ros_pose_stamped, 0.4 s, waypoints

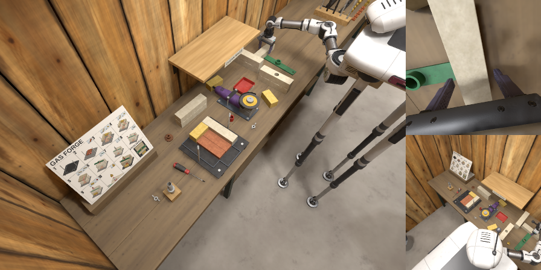R 791 -243 52, -1 0 -100, 100 -5 -1, 80. Base. Camera 149 1208 1252, 35 -40 -85, -76 -65 -1
pose: {position: {x: 0.7915, y: -0.2428, z: 0.0520}, orientation: {x: -0.723, y: -0.690, z: 0.002, w: 0.002}}
gripper: {position: 0.0797}
base: {forward: 0.0000, left: 0.0000, turn_left: 0.000}

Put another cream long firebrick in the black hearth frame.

pose: {position: {x: 0.7911, y: -0.2421, z: 0.0516}, orientation: {x: -0.723, y: -0.690, z: 0.002, w: 0.001}}
gripper: {position: 0.0428}
base: {forward: 0.0000, left: -0.0002, turn_left: 0.000}
